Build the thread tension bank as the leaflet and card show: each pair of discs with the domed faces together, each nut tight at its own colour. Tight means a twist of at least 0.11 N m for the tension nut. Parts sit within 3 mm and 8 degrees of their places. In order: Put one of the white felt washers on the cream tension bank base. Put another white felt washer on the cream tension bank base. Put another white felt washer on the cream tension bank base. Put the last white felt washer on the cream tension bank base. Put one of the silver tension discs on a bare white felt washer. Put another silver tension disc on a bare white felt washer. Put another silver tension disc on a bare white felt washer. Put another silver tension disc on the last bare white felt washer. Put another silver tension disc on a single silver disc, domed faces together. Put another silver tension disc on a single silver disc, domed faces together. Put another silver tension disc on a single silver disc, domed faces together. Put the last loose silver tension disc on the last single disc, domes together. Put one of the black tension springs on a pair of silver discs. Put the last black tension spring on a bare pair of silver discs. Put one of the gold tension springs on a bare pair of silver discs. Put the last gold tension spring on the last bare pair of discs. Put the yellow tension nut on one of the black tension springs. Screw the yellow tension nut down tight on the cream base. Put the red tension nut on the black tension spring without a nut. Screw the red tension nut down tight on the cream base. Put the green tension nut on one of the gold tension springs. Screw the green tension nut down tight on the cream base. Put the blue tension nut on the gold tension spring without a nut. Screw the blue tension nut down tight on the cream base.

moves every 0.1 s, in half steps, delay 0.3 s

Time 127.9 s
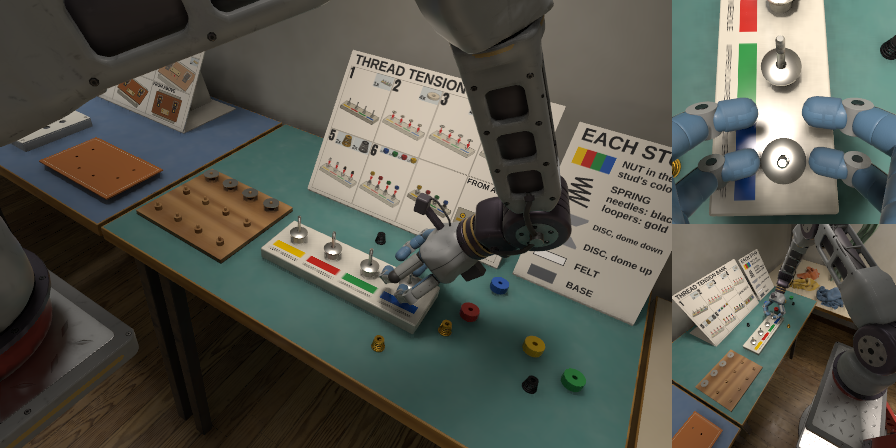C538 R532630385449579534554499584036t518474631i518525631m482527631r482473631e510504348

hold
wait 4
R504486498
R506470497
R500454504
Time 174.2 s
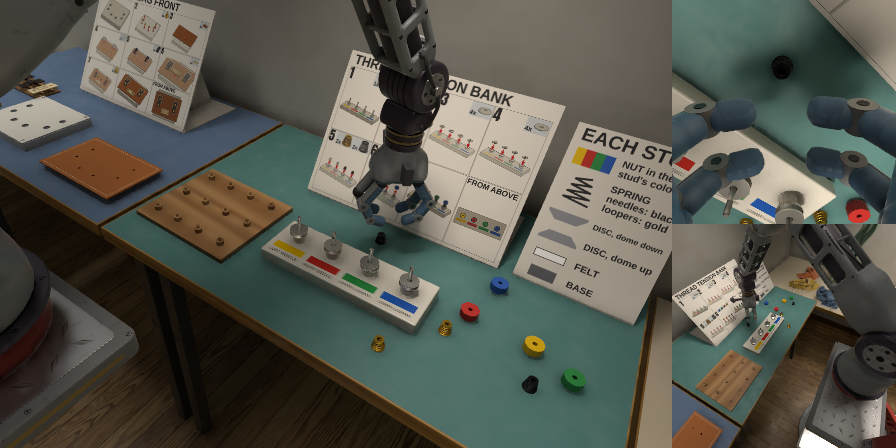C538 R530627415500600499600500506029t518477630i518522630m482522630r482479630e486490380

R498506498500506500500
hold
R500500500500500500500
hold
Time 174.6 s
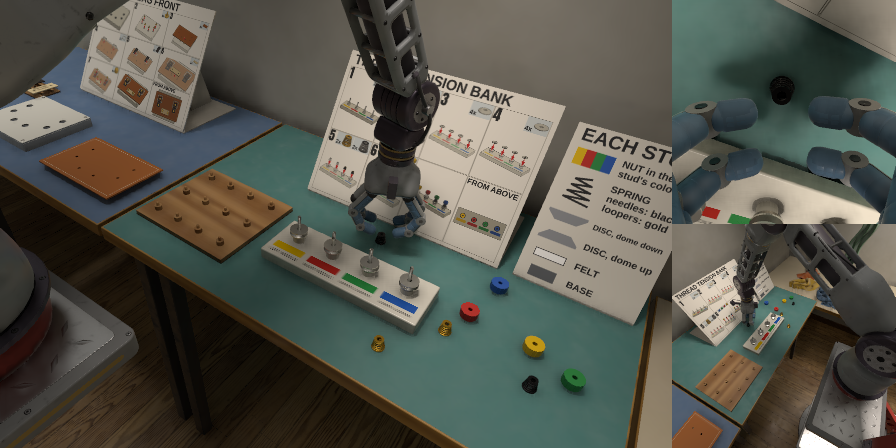C538 R529633417500600500599500487029t518477630i518522631m482522630r482478630e487493381

R500502500
R500516498
R500532496
R500540498
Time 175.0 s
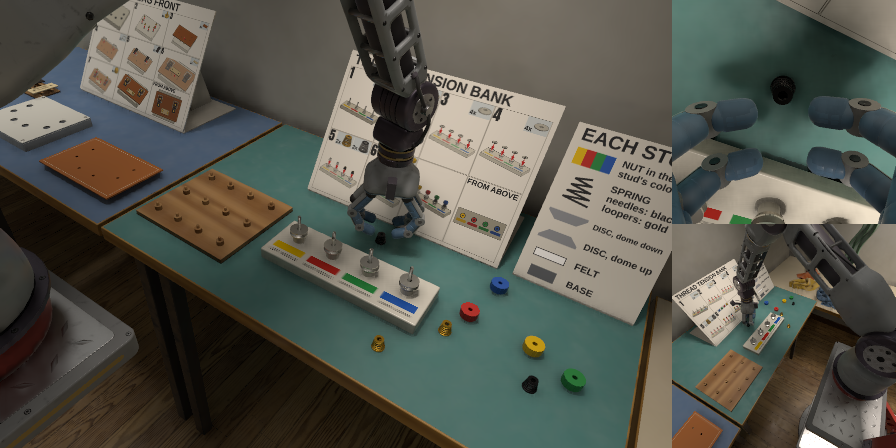C538 R529633416500600500599500487029t518477630i518522631m482522630r482478630e487493381

R498540500
R500534500
R500526500
R500514500
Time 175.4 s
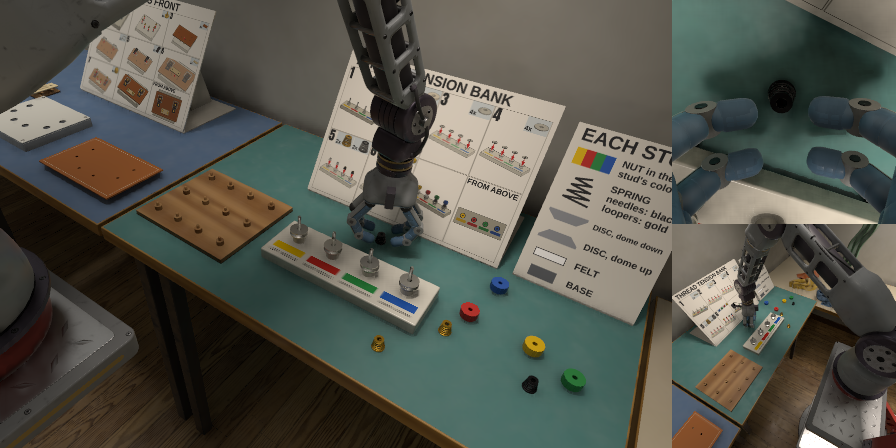C538 R529639416500600500599500487029t518477630i518522631m482522630r482478630e489499383

hold
hold
Rt500502500i500499500m500499500r500502500
Rt500505500i500495500m500495500r500505500
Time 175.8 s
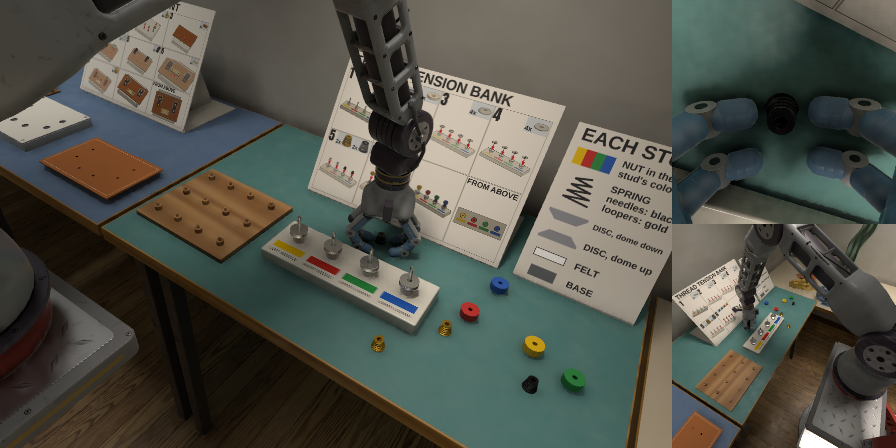C538 R529644416500600500599500487029t518477630i518522630m482522630r482478630e490501384

hold
Rt500504500i500495500m500495500r500505500
Ri500496500m500495500r500505500
Rt500502500i500496500m500495500r500505500
Rt500503500i500496500m500495500r500505500
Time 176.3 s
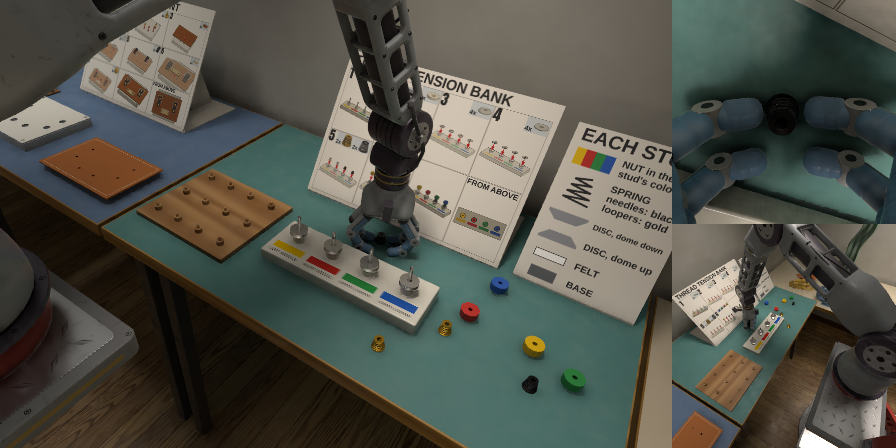C538 R529644416500600500599500487019t518482630i518518630m482518630r482483630e490501384

Rt500498500i500501500m500495500r500505500
Ri500501500m500495500r500505500
Rm500495500r500505500
Rm500495500r500505500
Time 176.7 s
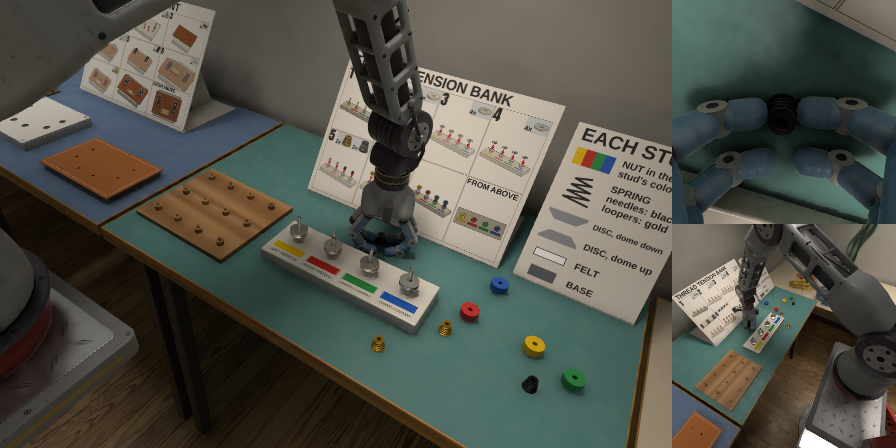C538 R529644416500600500599500487016t518484631i518515631m482513630r482488631e490501384

Rm500495500r500505500
Rt500504499i500497499m500498499r500502499
Rt500507498i500494498m500496497r500505497
Ri500494498m500495497
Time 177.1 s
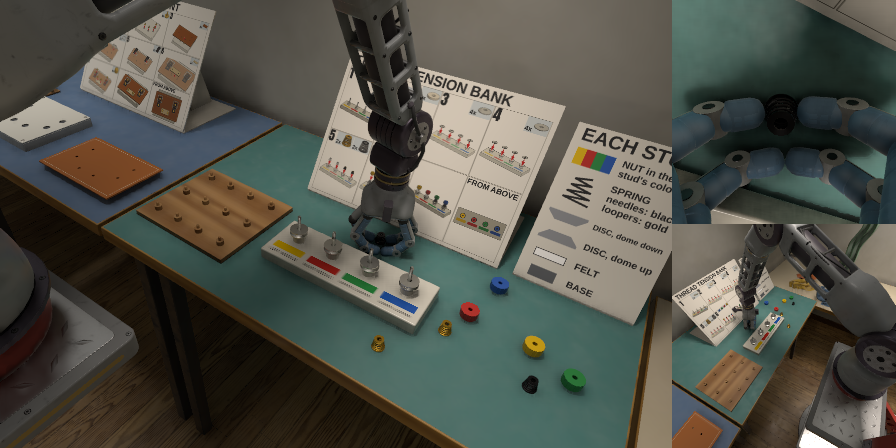C538 R529644416500600500599500487019t518481630i518516630m482507631r482493631e490501384

Ri500494498
hold
hold
R500494500
R500484500
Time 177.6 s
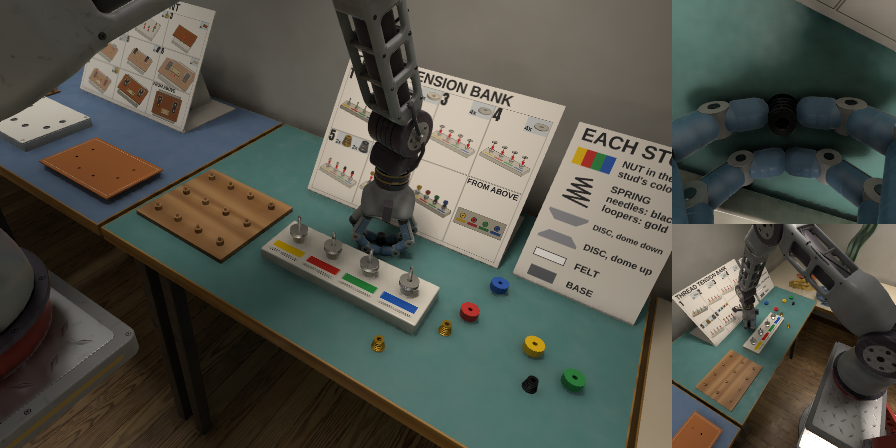C538 R529644416500600500599500487015t518484630i518515630m482506630r482494630e490501384

R500468500
R498454500500498500500
R492436497500490500500
R482426496500478500500
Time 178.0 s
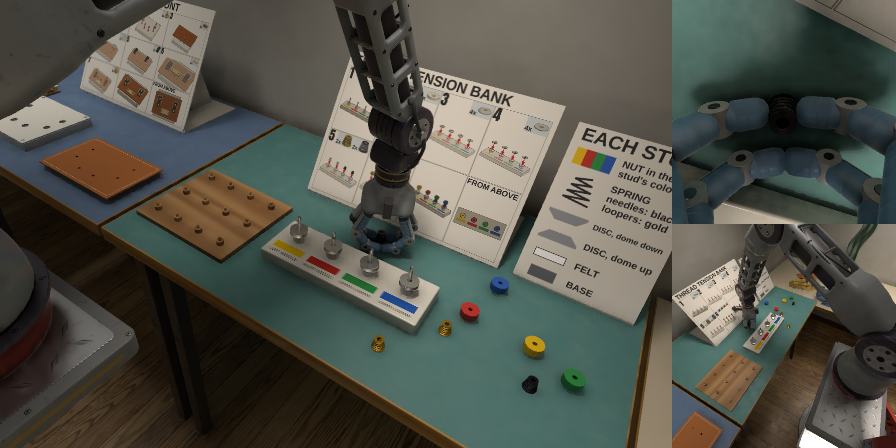C538 R529640416500600500599500487015t518484630i518515631m482506630r482494630e489499383

R463426490500464500500
R445436488500452500500
R429456484500438500500
R421476483500430502500
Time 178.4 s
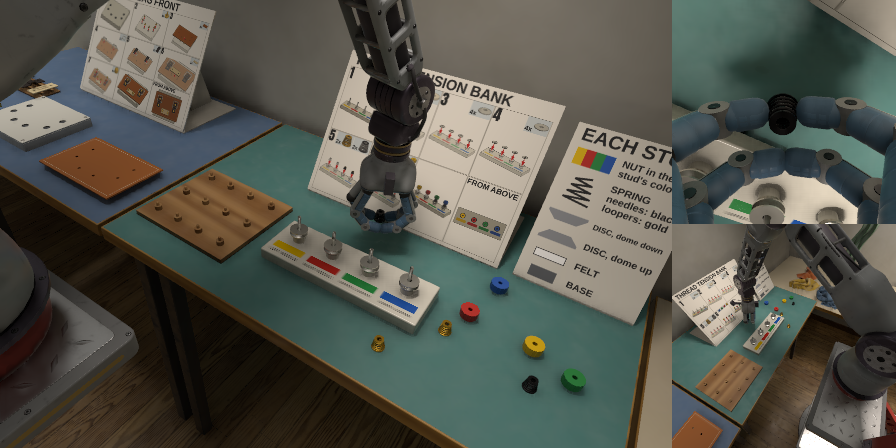C538 R523624414501600500600499507015t518484630i518515631m482506630r482494630e483486380

R417490482500426502500
R419496485500426502500
R429500488500434500500
R445500492500444500500
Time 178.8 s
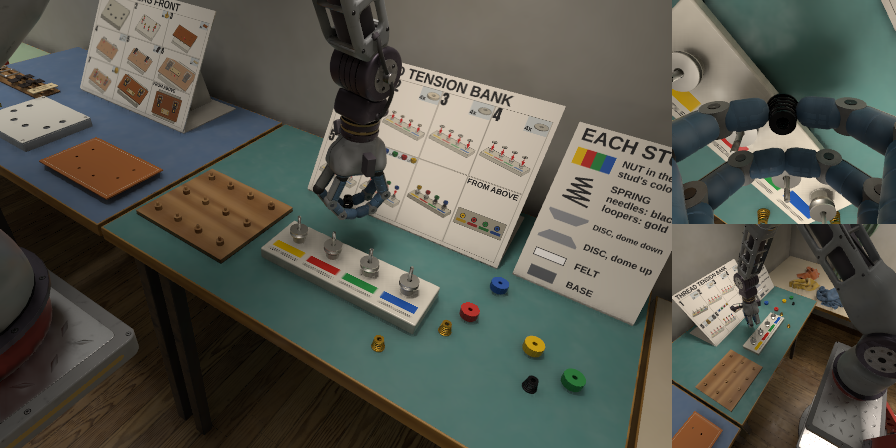C538 R509619411500600500587499549015t518484630i518515631m482506630r482494630e474475378

R459500493500458502500
R472500497500470502500
R486500498500484500500
hold
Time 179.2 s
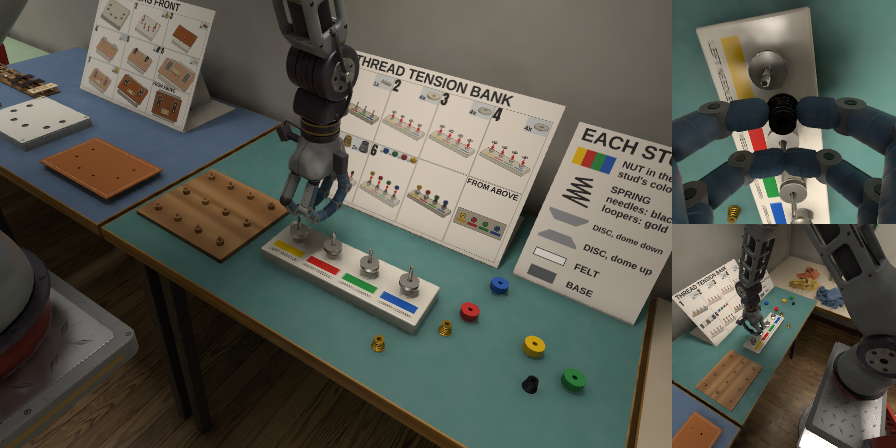C538 R496619409500600500558500582015t518484630i518515631m482506630r482494630e468472379

hold
R500508502
R500516504
R500518504
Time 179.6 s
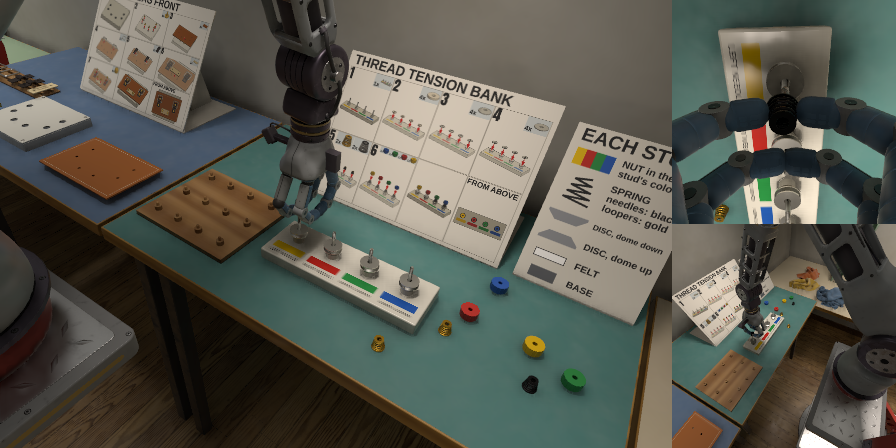C538 R495620409500600500554499584015t518484630i518515631m482506630r482494630e468471379

R500514502
R500514500
R500514500
R500516500
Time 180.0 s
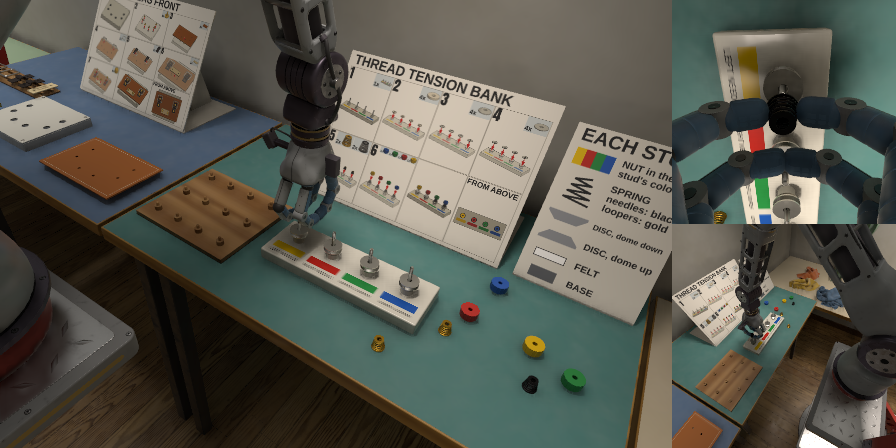C538 R495623410500600500554500584015t518484630i518515631m482506630r482494630e469473381

R500518500
R500522500
R500524500
R500522500
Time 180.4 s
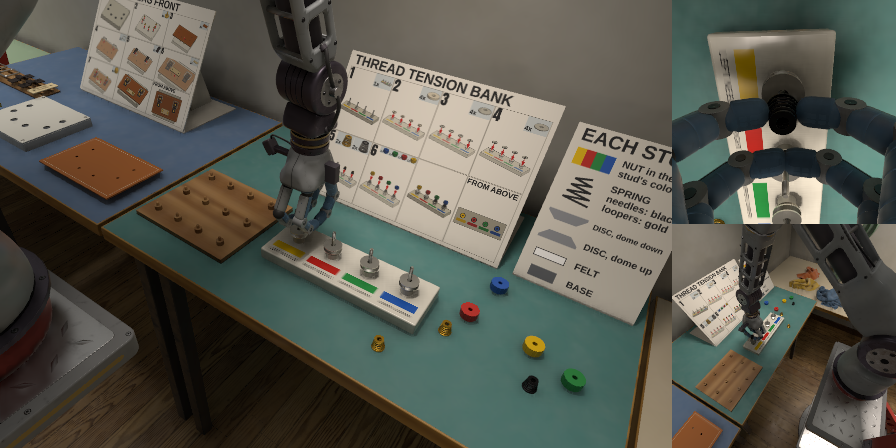C538 R495626410500600500554500584015t518484630i518515631m482506630r482494630e470476383

R500516500t500503499i500495497m500497498r500503498
R500508500t500501499i500498499m500499499r500501499
Rt500499500i500501500m500501500r500499500
hold
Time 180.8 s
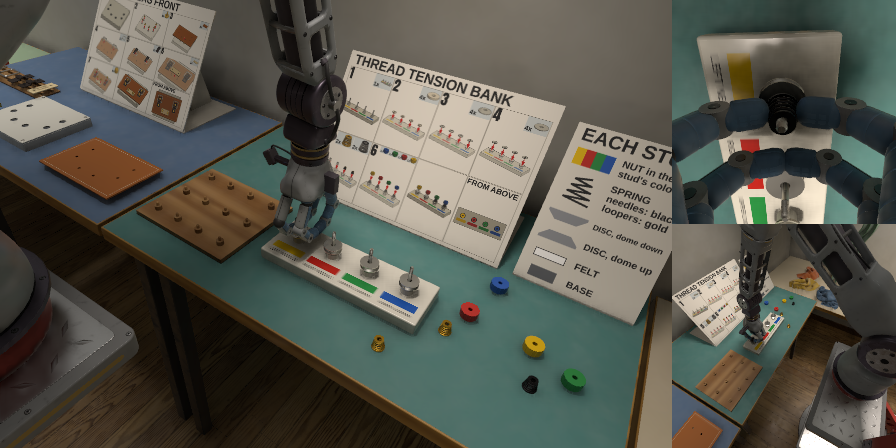C538 R495631410500600500554500584015t518484631i518515631m482506630r482494630e472479385

Rt500499500i500501500m500501500r500499500
Rt500499500i500501500m500501500r500499500
Rt500497500i500503500m500503500r500497500
Rt500494500i500506500m500508500r500492500
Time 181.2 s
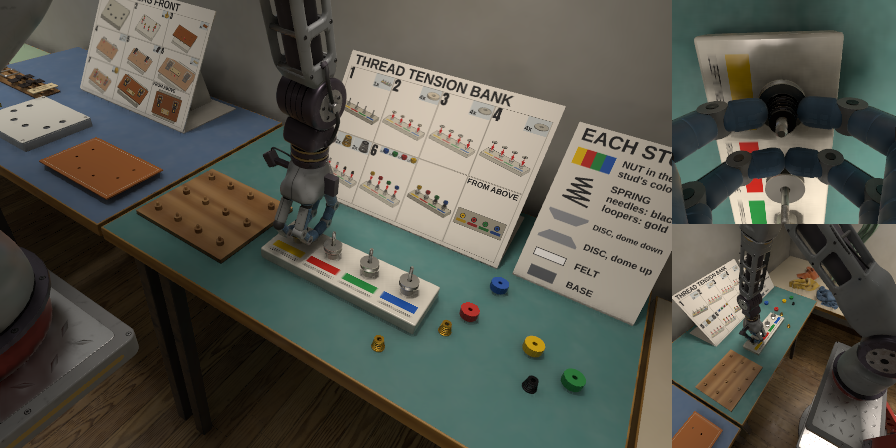C538 R495631410500600500554499584018t518483631i518517631m482508630r482492630e472480385

Rt500492501i500508500m500514500r500486500
Rt500496500i500506500
Rt500499500i500502500
Rt500502499
Ri500498500
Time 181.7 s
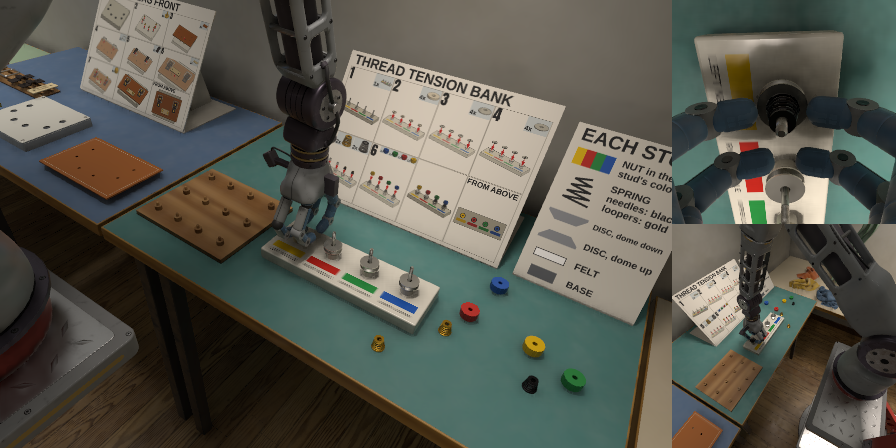C538 R495631410500600500554499584032t518476631i518524631m482519630r482481630e472480385

Rt500501500
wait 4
R500486500
R502470498
R509454493
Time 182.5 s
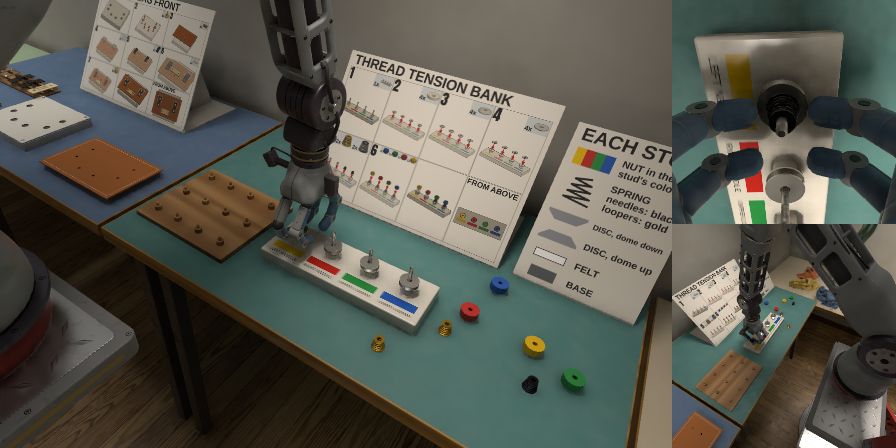C538 R495631410500600500554499584029t518477631i518522631m482522630r482478631e472480385

R520450484
R540456464500508502500
R561468447500518502500
R574480436500528500500
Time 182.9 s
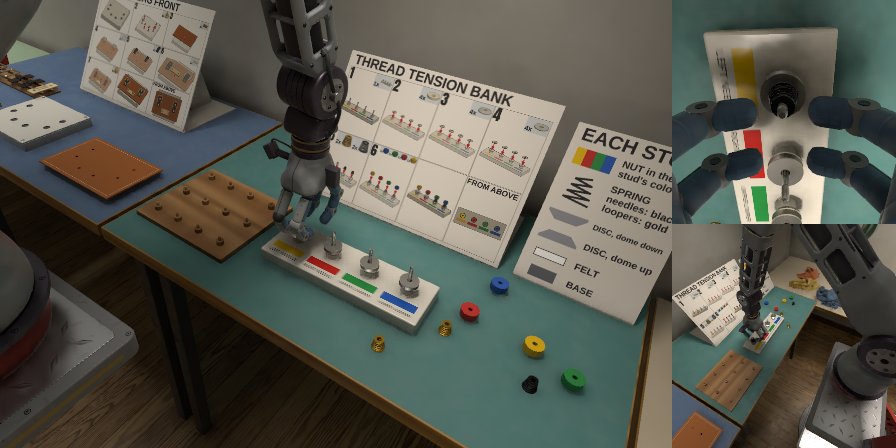C538 R496624409500600501554499584029t518477631i518522631m482522630r482478631e470473380

R574490434498534500500
R574496434498536500500
R572498434498536500500
R574500434500536498500
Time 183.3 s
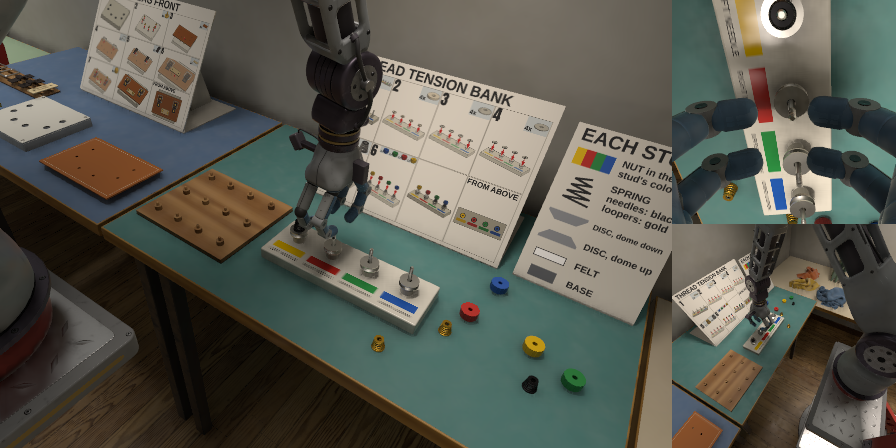C538 R511617396500600501569500573029t518477631i518522631m482522630r482478631e477471369

R574502434500536500500
R574500434500536500500
R572500436498536500500
R570500436498536500500
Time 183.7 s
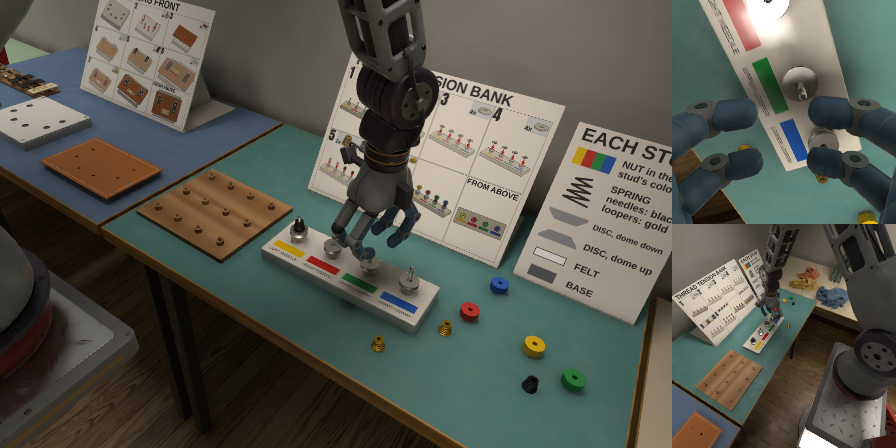C538 R527617382500600501585500552029t518477631i518522631m482522630r482478631e485473359

R572500436498536498500
R572500436500534498500
R572500438500534500500
R574502438500536500500
